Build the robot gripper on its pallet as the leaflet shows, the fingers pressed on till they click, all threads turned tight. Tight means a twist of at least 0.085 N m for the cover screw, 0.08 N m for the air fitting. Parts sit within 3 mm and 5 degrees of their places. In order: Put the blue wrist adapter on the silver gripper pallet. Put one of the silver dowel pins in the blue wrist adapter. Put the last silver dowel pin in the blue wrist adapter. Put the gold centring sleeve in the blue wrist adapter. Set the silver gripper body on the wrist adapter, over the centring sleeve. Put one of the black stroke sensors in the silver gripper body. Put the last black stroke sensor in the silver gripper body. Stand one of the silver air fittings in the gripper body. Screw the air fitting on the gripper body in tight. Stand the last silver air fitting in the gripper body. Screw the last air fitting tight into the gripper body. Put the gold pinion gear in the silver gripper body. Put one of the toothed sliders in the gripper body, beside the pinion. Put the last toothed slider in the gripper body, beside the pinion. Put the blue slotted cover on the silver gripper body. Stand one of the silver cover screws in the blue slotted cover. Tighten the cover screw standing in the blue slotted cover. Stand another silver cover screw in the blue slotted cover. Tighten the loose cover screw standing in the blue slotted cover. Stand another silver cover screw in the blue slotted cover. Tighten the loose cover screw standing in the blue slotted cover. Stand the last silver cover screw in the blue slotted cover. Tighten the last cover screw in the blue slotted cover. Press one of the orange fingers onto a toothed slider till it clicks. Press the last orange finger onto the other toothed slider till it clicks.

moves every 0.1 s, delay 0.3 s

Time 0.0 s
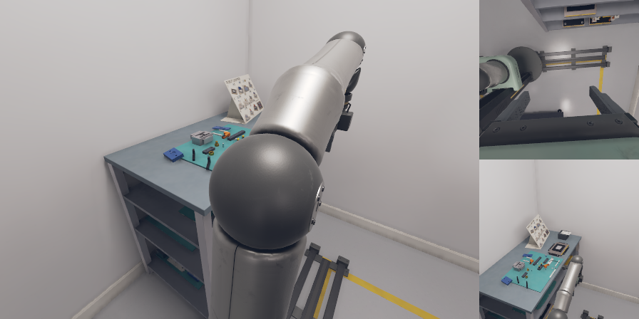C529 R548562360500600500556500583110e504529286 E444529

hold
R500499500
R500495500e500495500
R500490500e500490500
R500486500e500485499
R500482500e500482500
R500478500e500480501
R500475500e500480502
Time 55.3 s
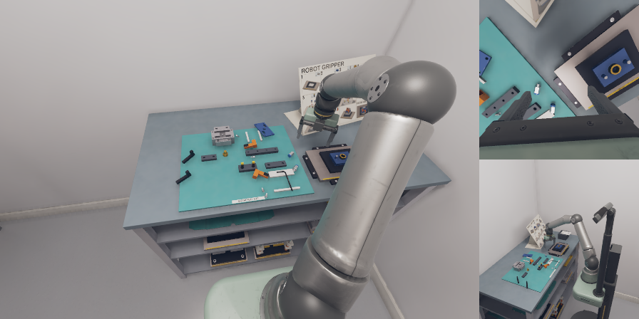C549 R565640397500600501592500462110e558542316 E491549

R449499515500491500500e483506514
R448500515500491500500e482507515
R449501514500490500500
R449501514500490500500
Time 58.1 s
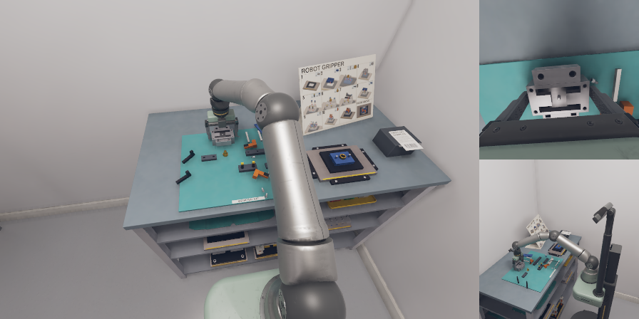C549 R479659422500600500599500515110e520572346 E491549

R500500500500500500460
R500500500500500500460
R500500500500500500460
R500500500500500500490
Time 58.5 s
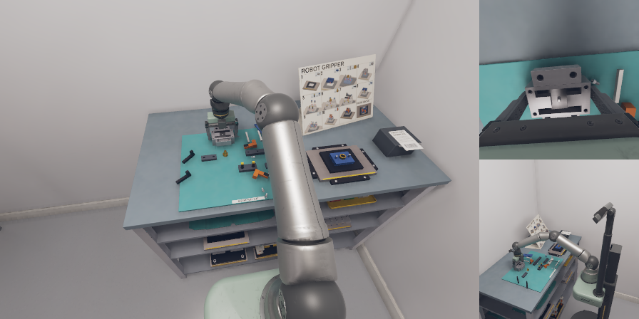C549 R479659422500600500599500515099e520572346 E491549

R500499500500500500490
R500494500500500500490
R500489500
R500483500
R500481500
R500485500
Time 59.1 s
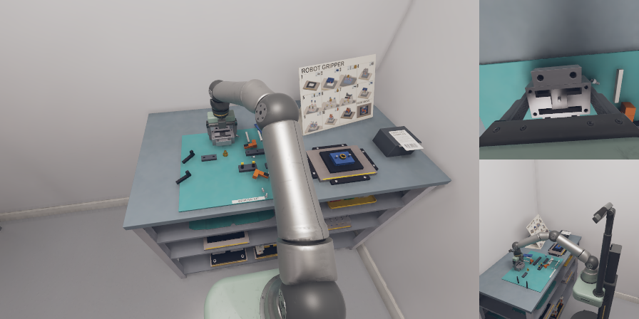C549 R479658422500600500599500515100e520572345 E491549

R500492500
hold
hold
R504485498
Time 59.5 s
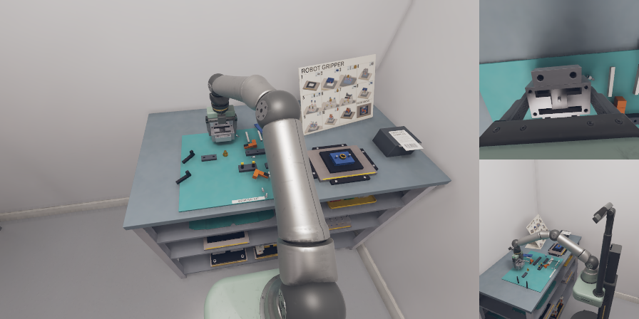C549 R479653422500600500599500515100e520570344 E491549

R511473497
R524469494
R536474491
R545479488
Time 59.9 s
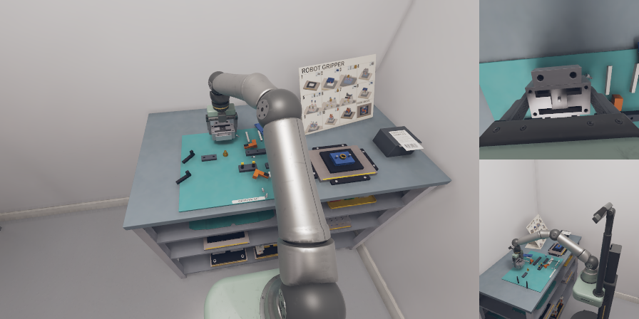C549 R481647421500600500599500515100e521566343 E491549

R549484486e532477483
R551488486e532480483
R552491486
R552493486
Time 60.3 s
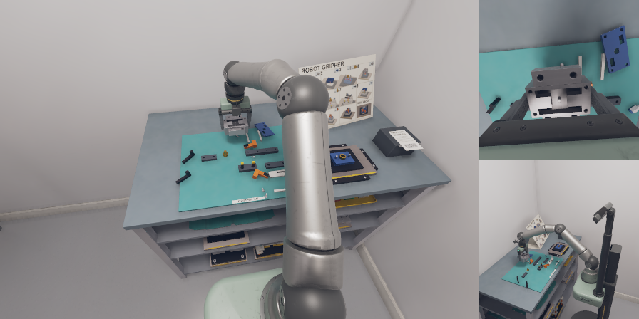C549 R502638415499600500599500515100e533555335 E491549

R552494485
R552495485
R552496486500500499500
R552497487
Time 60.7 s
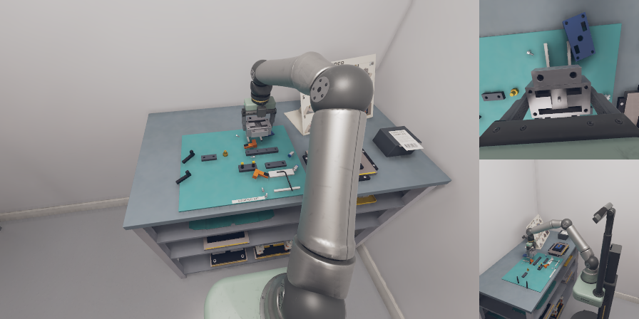C549 R525636409499600500599501515100e545548327 E491549

R552497486
R552497485e524495485
R551498486e524497486
R552499486e520498487
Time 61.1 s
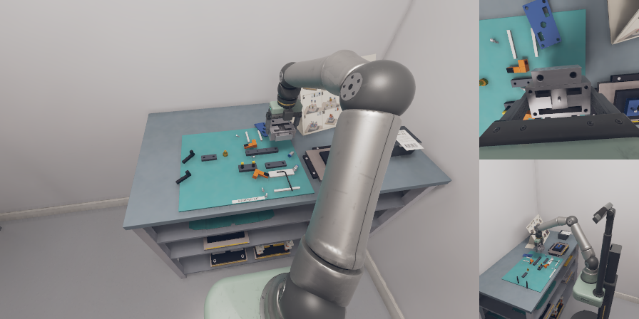C549 R548636403500600501599500515100e554543320 E491549

R551499486e518499488
R552500485e519500489
R552501485
R549502486
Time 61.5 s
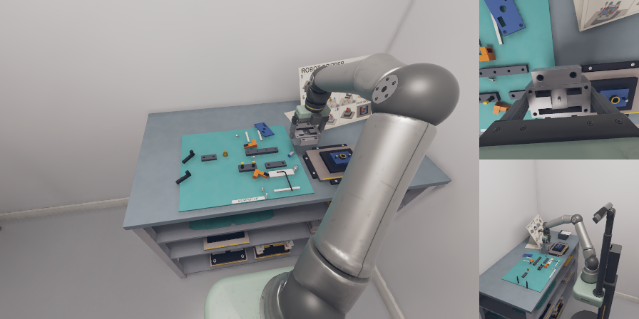C549 R568636397500600500599500515100e564542314 E491549

R546502488
R540503489
R534505490
R526508493
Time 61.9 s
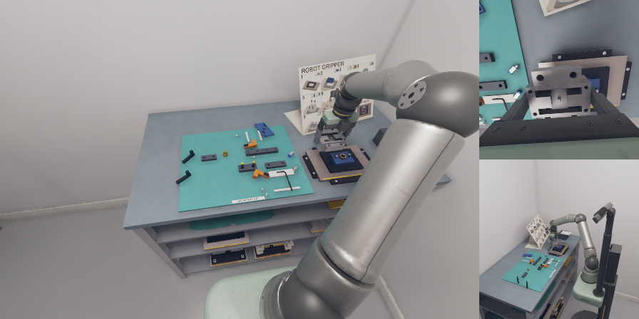C549 R593638391500600501599500515100e572544310 E491549

R518511495
R509512497
R503510499
R500504500
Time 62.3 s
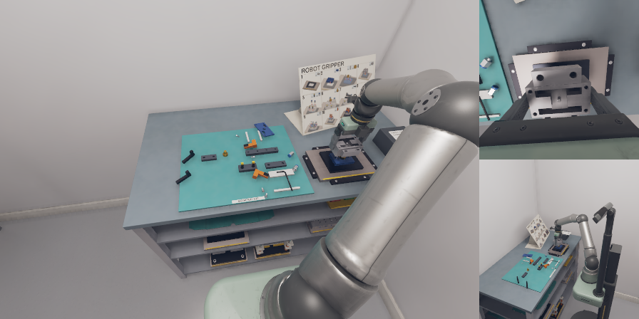C549 R602643388500600500599500515100e577547309 E491549

hold
hold
hold
hold
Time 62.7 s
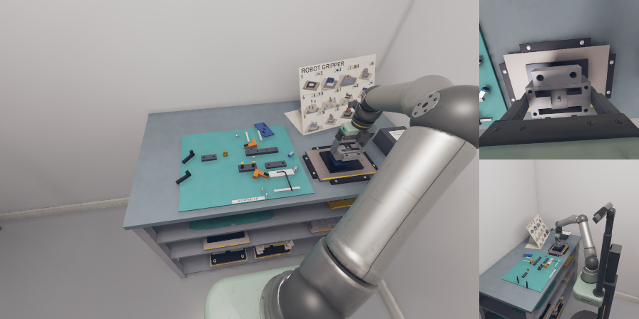C549 R603646388500600500599500515100e578548310 E491549

R499500500
R499502499
R499503499
R500502499
R500502500
R500502500
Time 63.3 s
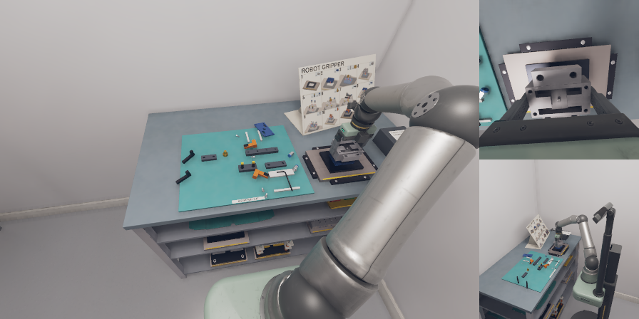C549 R603647388500600501599500515100e578548310 E491549

hold
hold
hold
hold
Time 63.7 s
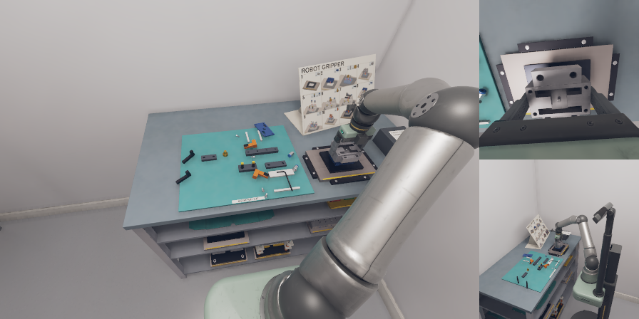C549 R603649388500600500599500515100e579549311 E491549

R500501499
R500504499
R500504500
R500502500
hold
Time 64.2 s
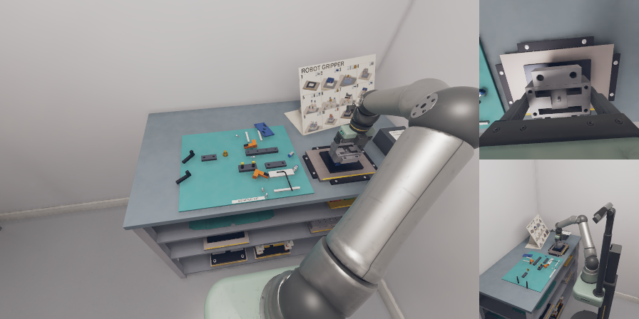C549 R603650388500600500599500515100e579549311 E491549

hold
R500501500500500500510
R500501500500500500506
hold
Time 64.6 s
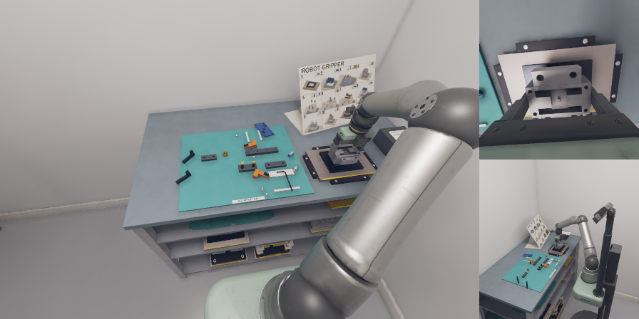C549 R603651388500600500599500515100e579550311 E491549

hold
R500495500
R500485500
R496477499
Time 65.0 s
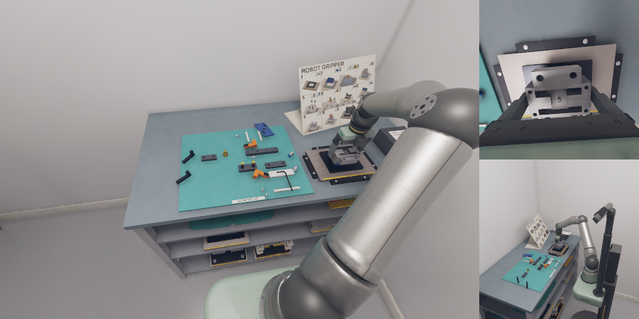C549 R603651388500600501599500515106e579550311 E491549

R488474499e492488491
R475477498e488486491
R461484496499500500500
R451490496499500500460
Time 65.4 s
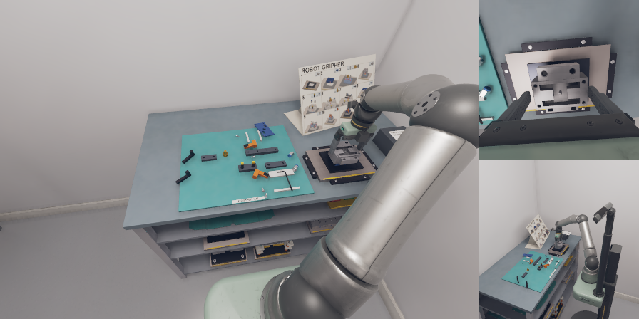C549 R599641388500600501599500515106e577546309 E491549

R448495496500500500460
R448497495500500500460
R447498495499500500460
R446499495499500501460
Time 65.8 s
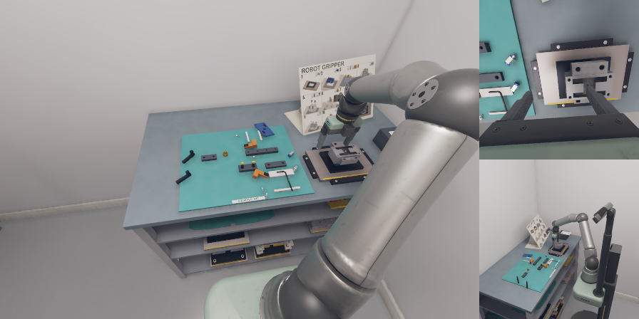C549 R578638386500600500599500515066e567539306 E491549

R446499495
R447499495e483493499
R446501495e484495501
R447502495e482497503
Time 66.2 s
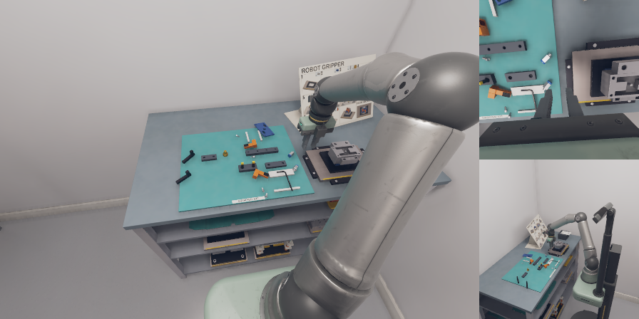C549 R557637384500600500599500515024e557534305 E491549

R447502495500499500500e482498504
R450504496
R453506496
R458508496
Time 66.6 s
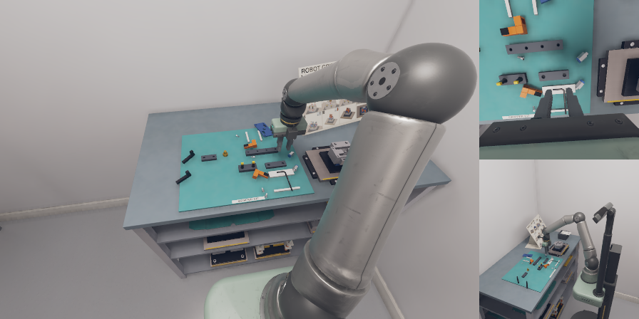C549 R531638381500600500599500516024e549533306 E491549

R466510497
R476514498
R488518499
R496515499
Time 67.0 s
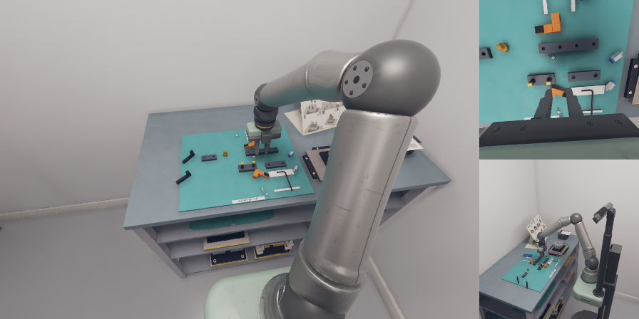C549 R515641380500600499599500515024e543533310 E491549

R500507499
R500501500
hold
hold
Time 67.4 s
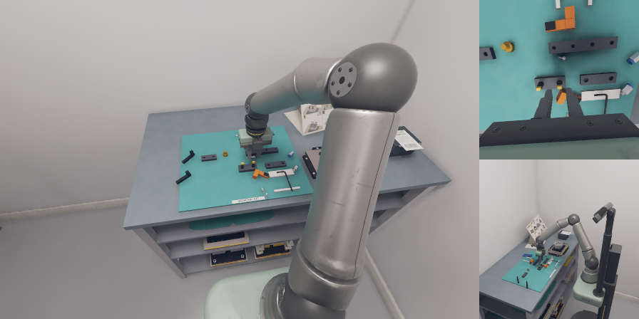C549 R512647379500600499599500516024e542535313 E491549

R500507501
R501513501
R501515500
R500513499
R500510500
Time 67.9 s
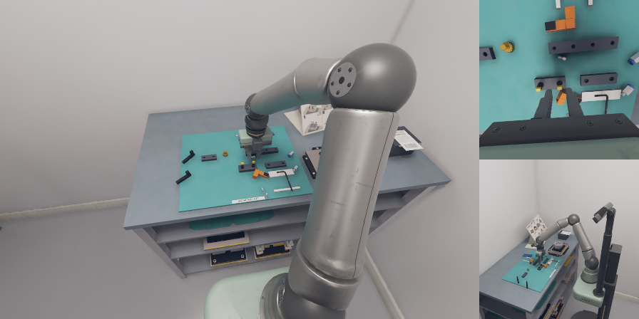C549 R512649380500600499599500516024e542536314 E491549

R500507500
R500504500
hold
hold
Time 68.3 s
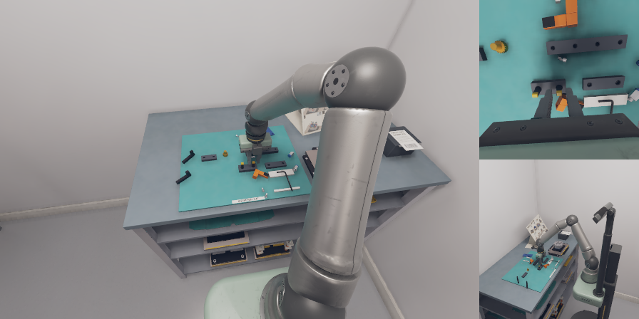C549 R512655380500600499599500516024e542538317 E491549

R500500500499501500476
hold
R500500500500500500500
hold
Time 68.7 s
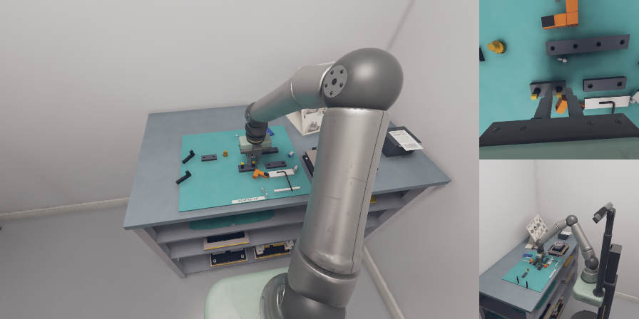C549 R512655380500600499599500515024e542538317 E491549

R500499500
R500494500
R500487500
R500483500
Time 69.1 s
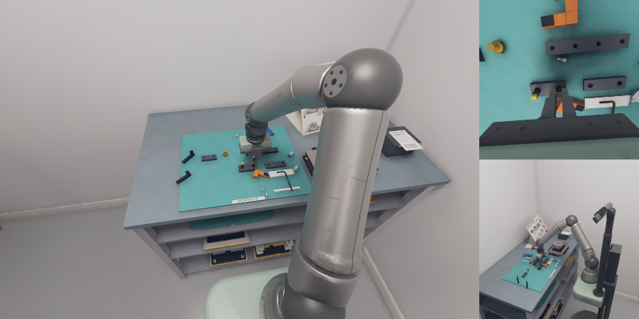C549 R512655380500600499599500515009e542538317 E491549

R500483500
R500490500
R500497500
hold
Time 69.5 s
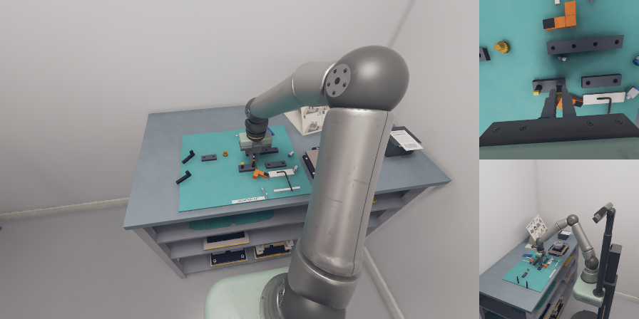C549 R512649380500600499599500515009e541536314 E491549

hold
R502487500
R506473500e504492485
R516467499e507490481
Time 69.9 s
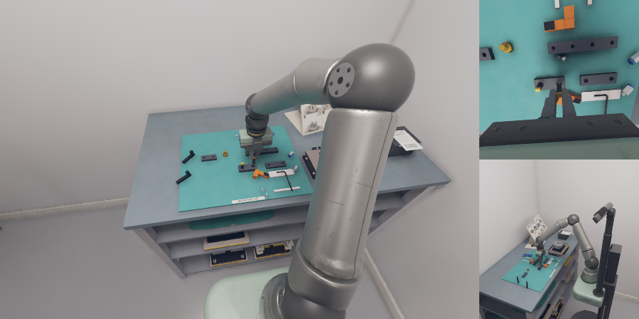C549 R512648380500600499599500515009e541536313 E491549

R528468500e508489479
R539473499e510491481
R547481499
R551488499
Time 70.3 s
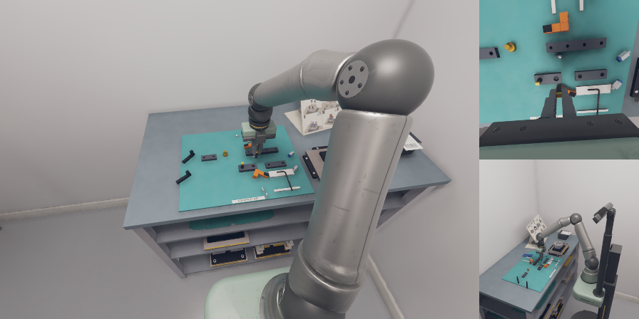C549 R519634379500600499599500515009e544531305 E491549

R552492499
R553495499
R553498499
R553500499
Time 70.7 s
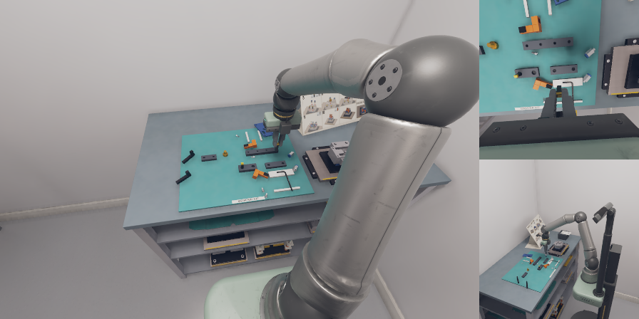C549 R538628379499600499599501515009e549529299 E491549

R553500499
R552501499e521507500
R552503498
R550504499
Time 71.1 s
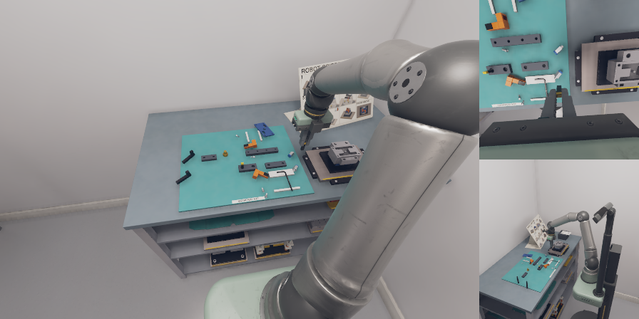C549 R561627379499600499599501515009e556530298 E491549

R546505499
R541507499
R535509499500500500500
R525512500
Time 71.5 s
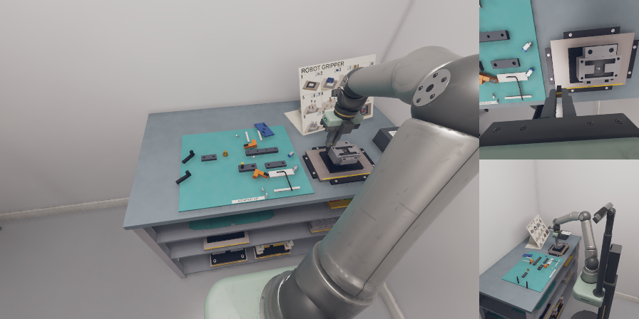C549 R584629378499600499599501515009e565534298 E491549

R516514500
R508514499
R503512500
R500507500
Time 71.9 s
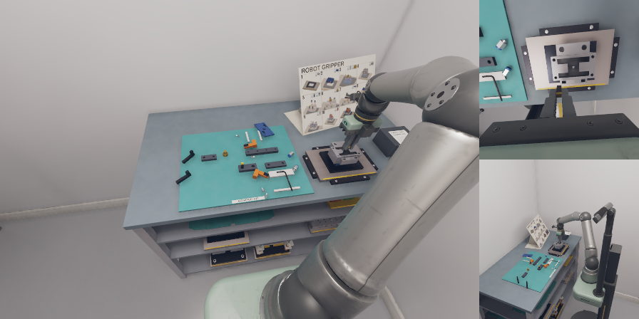C549 R597633378499600499599501515009e571538300 E491549

R499503500
hold
hold
R500502500
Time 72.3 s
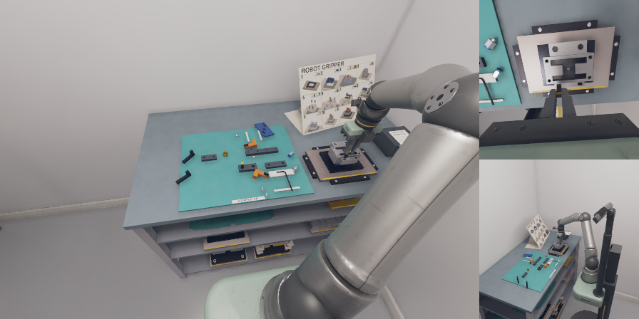C549 R599637377499600499599501515009e572539301 E491549

R500504500
R500504500
R500504500
R500505500
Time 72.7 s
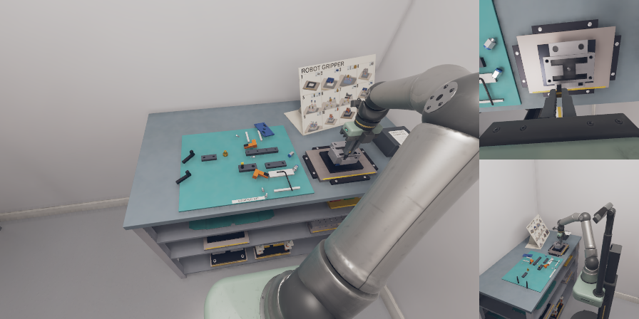C549 R598639377499600499599501515009e572539302 E491549

R500505500
hold
hold
R500500500
